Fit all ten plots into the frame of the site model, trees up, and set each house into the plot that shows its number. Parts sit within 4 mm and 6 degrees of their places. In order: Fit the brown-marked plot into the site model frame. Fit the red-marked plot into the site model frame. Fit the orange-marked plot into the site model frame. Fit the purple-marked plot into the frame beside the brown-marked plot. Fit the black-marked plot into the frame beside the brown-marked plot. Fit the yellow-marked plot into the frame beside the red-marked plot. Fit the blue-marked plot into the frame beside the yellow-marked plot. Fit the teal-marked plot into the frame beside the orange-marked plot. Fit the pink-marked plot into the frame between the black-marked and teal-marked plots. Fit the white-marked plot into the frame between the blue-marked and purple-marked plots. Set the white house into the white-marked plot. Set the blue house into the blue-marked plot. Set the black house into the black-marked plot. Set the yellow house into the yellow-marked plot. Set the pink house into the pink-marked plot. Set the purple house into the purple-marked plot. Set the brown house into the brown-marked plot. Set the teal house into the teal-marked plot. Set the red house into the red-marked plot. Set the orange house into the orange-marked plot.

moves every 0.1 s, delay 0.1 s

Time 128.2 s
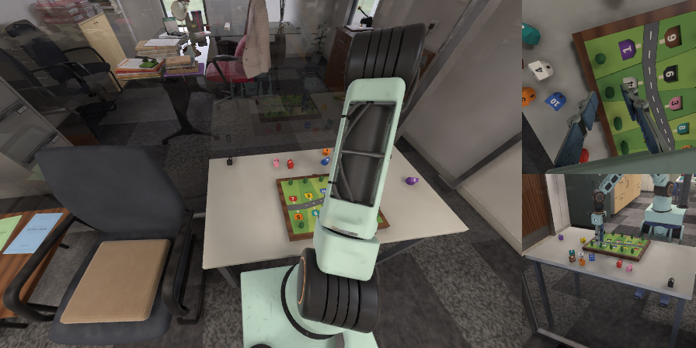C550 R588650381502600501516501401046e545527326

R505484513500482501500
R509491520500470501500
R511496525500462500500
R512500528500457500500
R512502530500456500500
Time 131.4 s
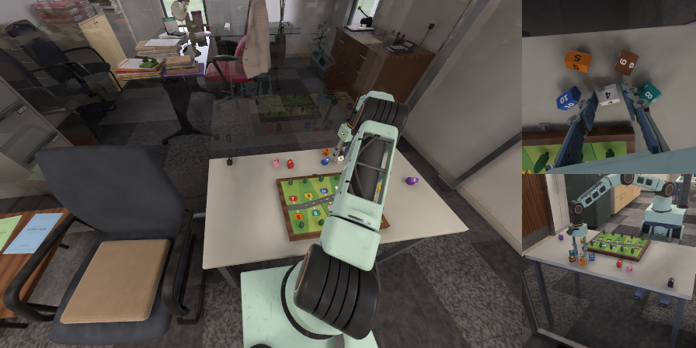C550 R600661416500600501594499533044e566561340

hold
hold
hold
R500497500
R500491500
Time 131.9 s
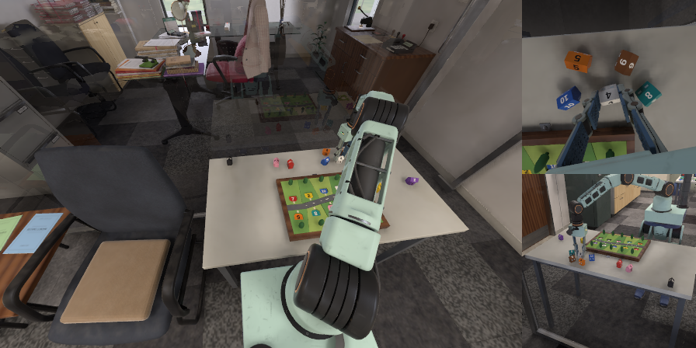C550 R600661416500600501594499533033e566561340

R500480500
R500467500
R498460493
R495460482499502501500
R492468468500505501500
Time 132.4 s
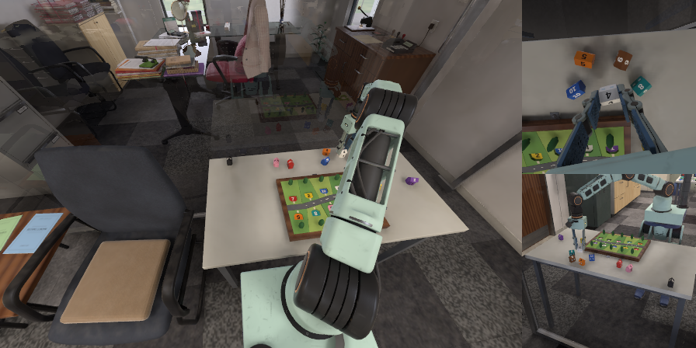C550 R600648415500600501594499533033e565552337

R488481454500507500500
R485492444501508500500
R484498439503508501500
R484502439505508502500
R485507444506507502500
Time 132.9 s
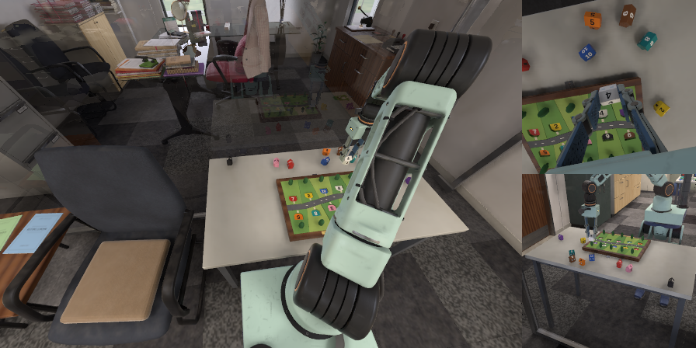C550 R593639390501600505598498520033e559524318

R487515455505506502500
R492523472503504502500
R496526486502502501500
R499521495502500501500
R500512498
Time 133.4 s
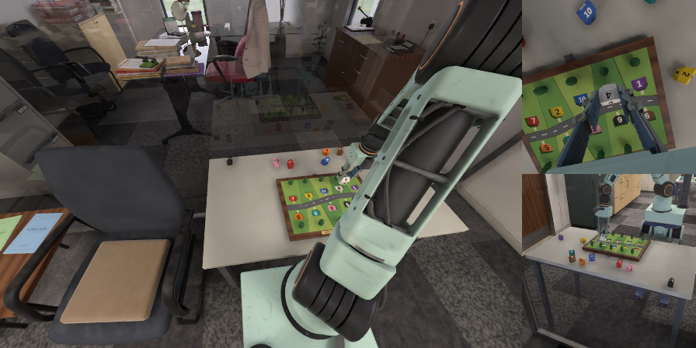C550 R588648370499599515599499511033e559515306

R500505500
hold
hold
hold
R500506500500501499500
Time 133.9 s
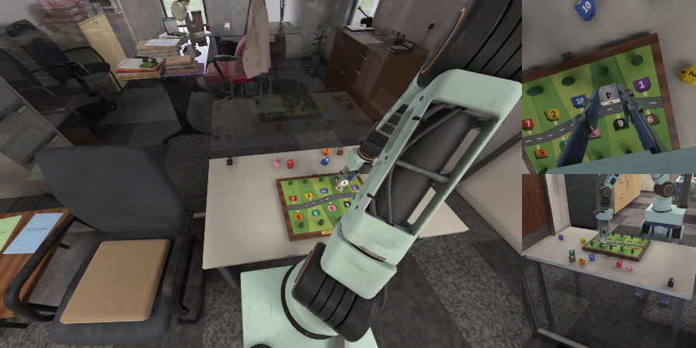C550 R588651369498599516599500511033e560516307

R500511500
R500511500
R500507500
R500504500
R500503499499501500500
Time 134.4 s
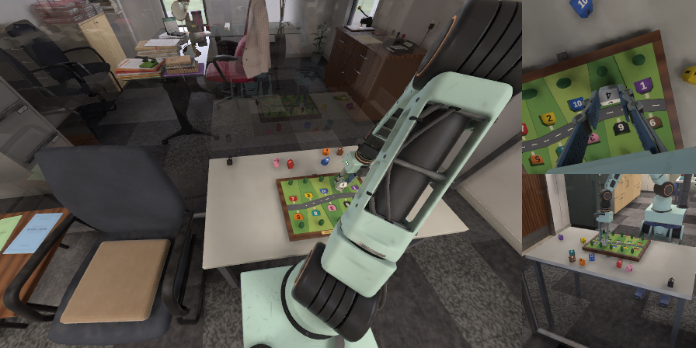C550 R588655369499599516599499511033e561518309

R500502498
R500501498497500500500
R500502500493500499500
R500503503489500499500
R500504503491500499500
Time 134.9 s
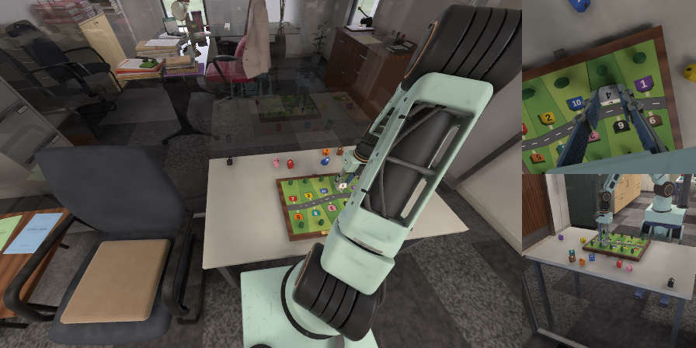C550 R588656369500599511600499510033e560520313

R501504502494500499500
R500502501
hold
hold
R500501500500500500513
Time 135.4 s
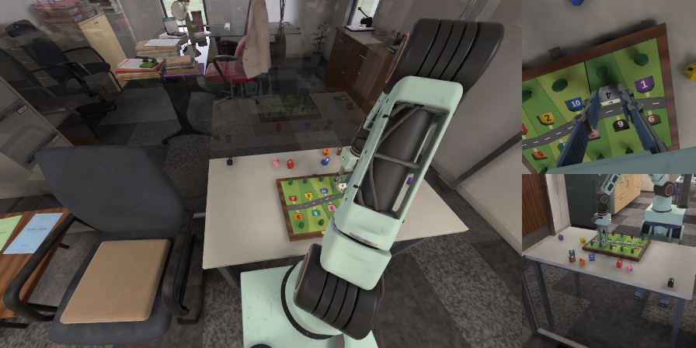C550 R588657370501600500600499510033e557523318

hold
hold
hold
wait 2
R500495501
R500488501
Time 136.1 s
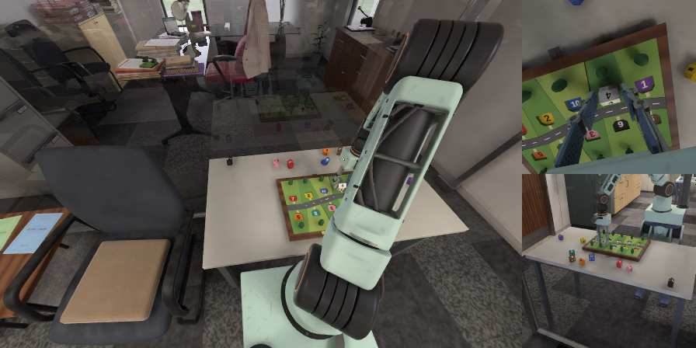C550 R588657370501600500600499510046e557523318

R500479500
R500473502501499500500
R499474511501494500500
R497481524500489501500
R496491541500482501500
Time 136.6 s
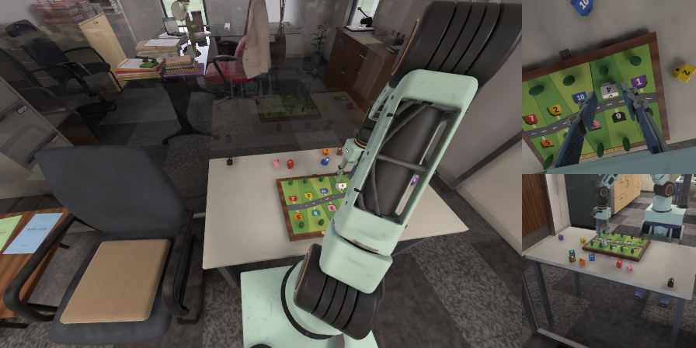C550 R588646372501600501599499514046e555519314

R495500552500475500500
R494504557500472500500
R494505556500473500500
R495504547501478500500
R496504537501483500500
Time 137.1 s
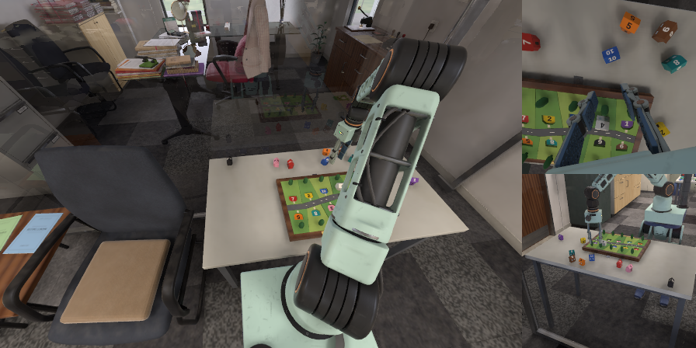C550 R585645399500600500583500555046e558532327

R498502525501488500500
R499501515501493500500
R499500507501496500500
hold
hold
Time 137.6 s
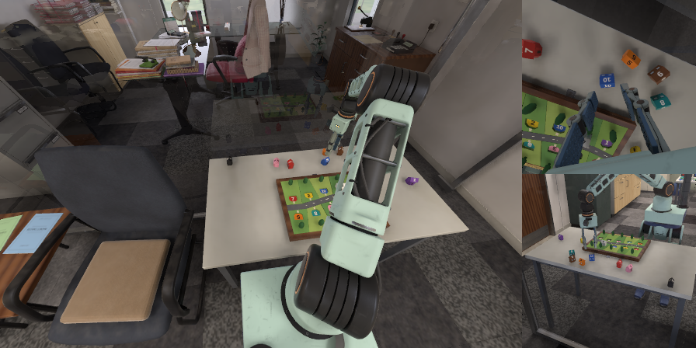C550 R583646412500600500570500571046e560542334

hold
R500505502501501500500
R498512503501502500500
R497521503500502500500
R497526504500503499500
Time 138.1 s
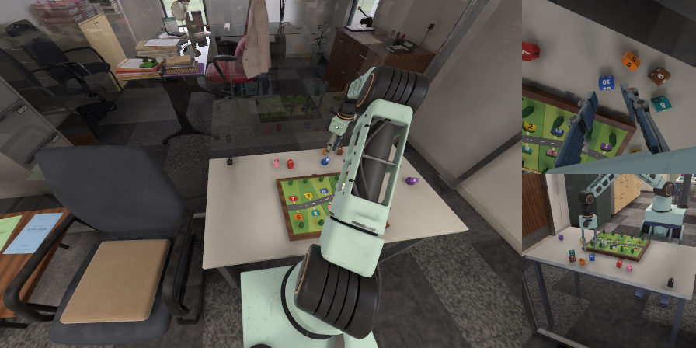C550 R583648412500600501571499571046e560543335

R498526502
R499521501
R500515500
R500509500
R500504500
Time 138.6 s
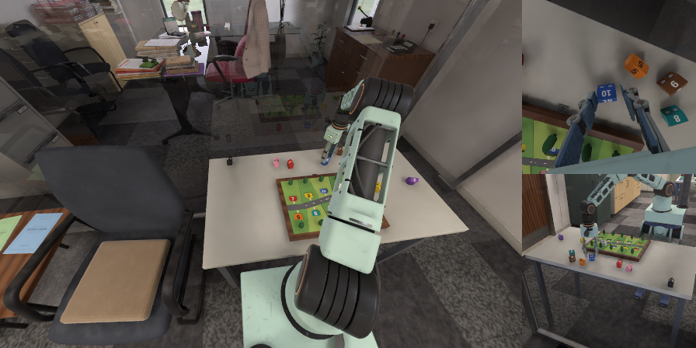C550 R582660413500600501573499569046e560550338

hold
hold
hold
R500500500500500500478
hold
hold
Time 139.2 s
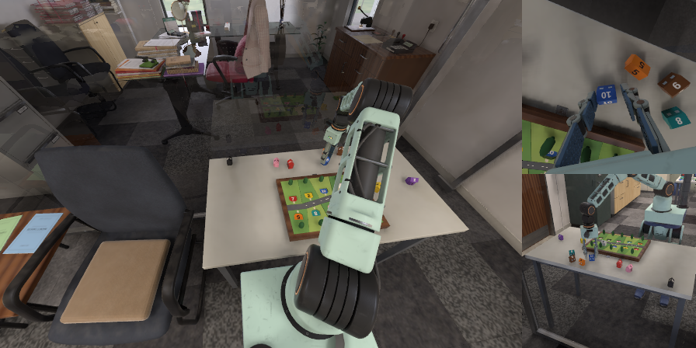C550 R582661413500600501573499569044e560550339

hold
hold
hold
R500496500
R500490500
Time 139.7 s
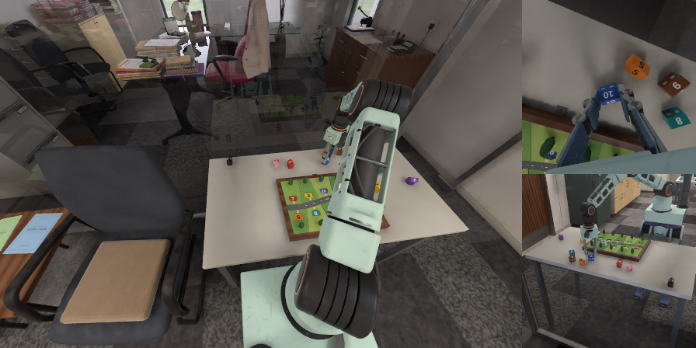C550 R582662413500600501573499569033e560550338

R500479500
R500467499
R498459493500503501500
R495460481500507501500
R491469465499513501500
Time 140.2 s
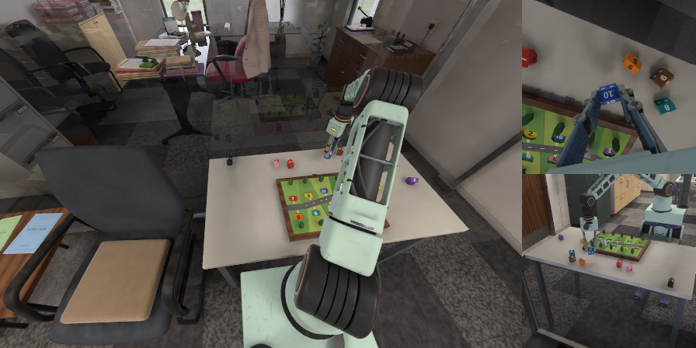C550 R582650413500600502573499568033e559542334

R487483450499519501500
R484494442501522501500
R483498438504523501500
R484501440505522502500
R485506443505521503500
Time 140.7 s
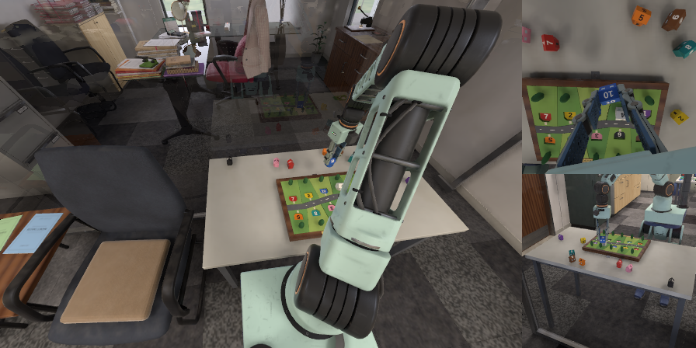C550 R576639389500600505591498542033e551518314

R488515455505517503500
R492525471504511502500
R496526486502505501500
R499520495501501500500
R500511499501500500500
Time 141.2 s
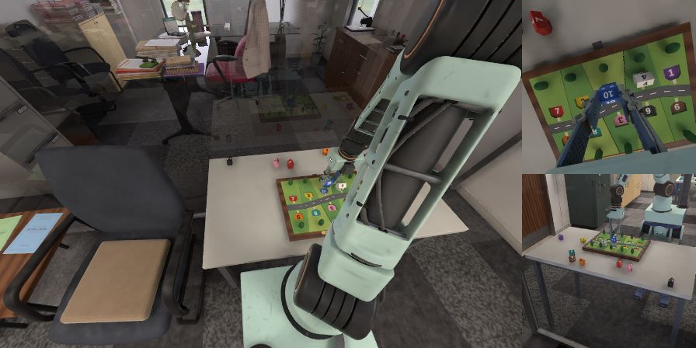C550 R570648365499599516599499512033e549511303

R500504500
hold
hold
R498506500504500501500
R498511500507500501500
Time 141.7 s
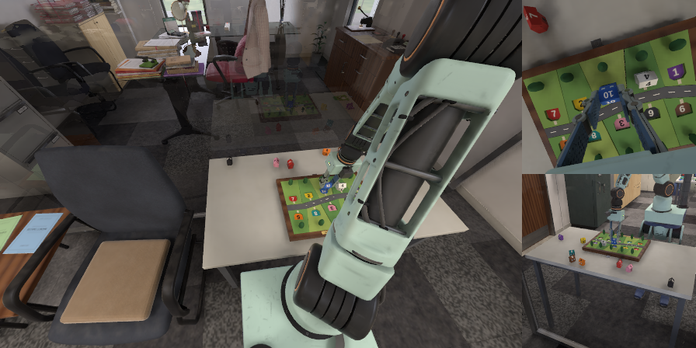C550 R570651365499599517599499512033e551512305

R499510500505500500500
R500507500
R500505500
R500503499
R500501498499500500500
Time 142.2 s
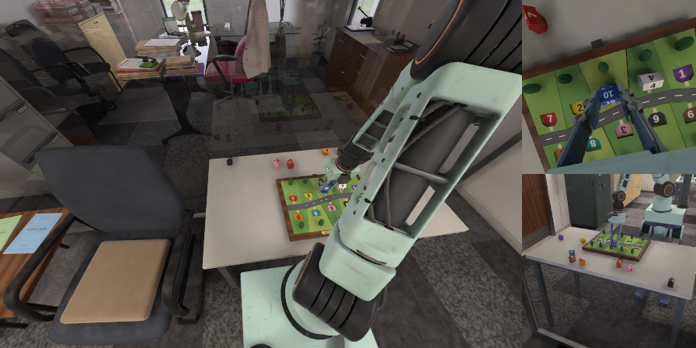C550 R569656365498597523599499512033e555513305

R500501497498500500500
R499502501493500500500
R499503503489500499500
R499504504490500498500
R500505503494500498500
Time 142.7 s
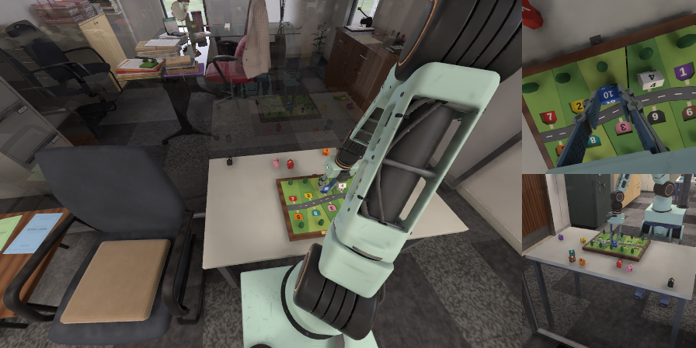C550 R569656365498599514599500512033e551515309

hold
R500502502500500500500
hold
R500501502
R500501502501500500513
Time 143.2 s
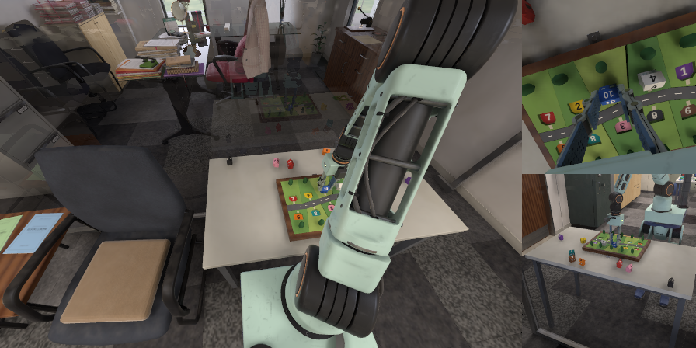C550 R569657366500600507599499512033e549516313

hold
R500501500500500500500
hold
hold
hold
R500495500
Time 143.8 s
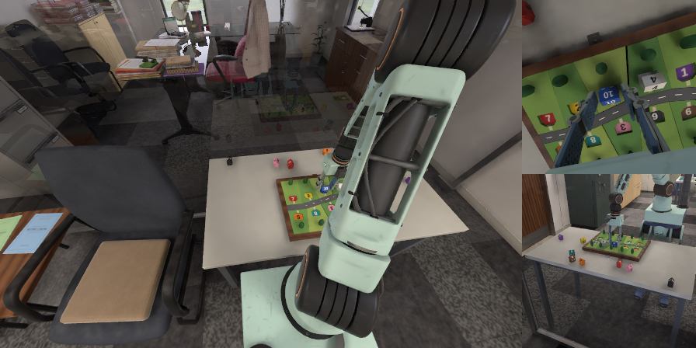C550 R569657366500600508599499512046e549517313

R500488500
R500479500
R498472501499499500500
R489473505498495500500
R476480511498490500500
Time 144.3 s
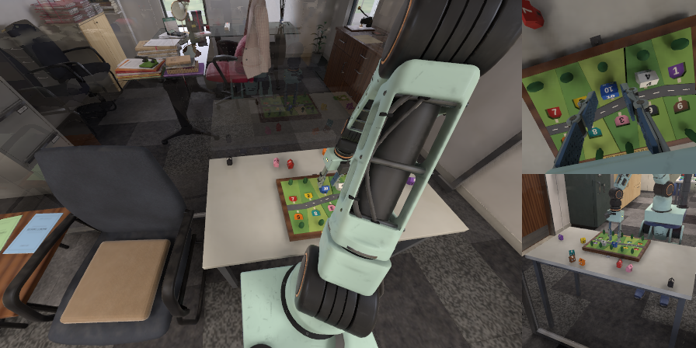C550 R569649366500600507599499513046e546513308

R461490518499484500500
R448496523499479499500e480503511
R441500526498476499500e478507517
R439502527498474499500
R440503526498474500500
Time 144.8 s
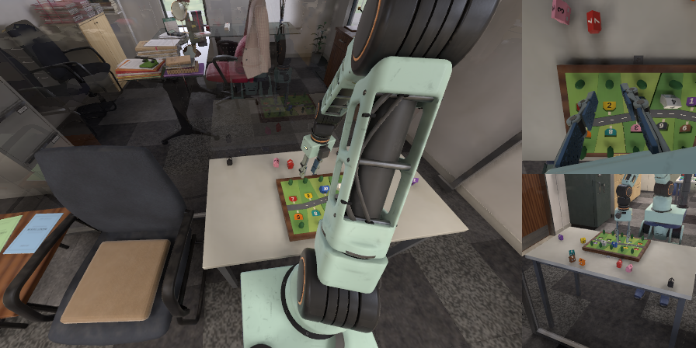C550 R549643375500600505592498539046e537513311

R439502526498475500500
R440502526499475500500
R439502526500475501500
R439502526500475501500
R439502526500474501500
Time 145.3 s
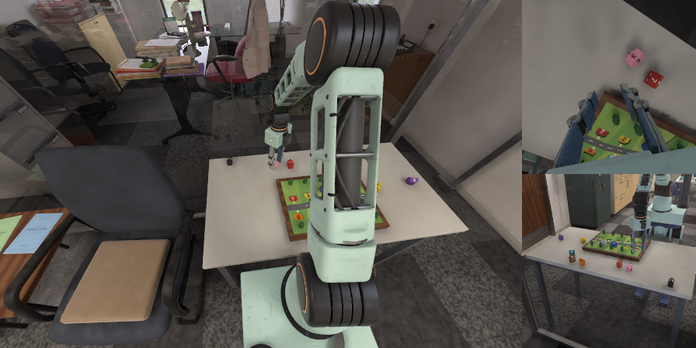C550 R512644390500600500559500581046e526521322

R440502526500474500500
R441502526501475500500
R441503526501476501500
R444502524501477501500
R453502521501480501500
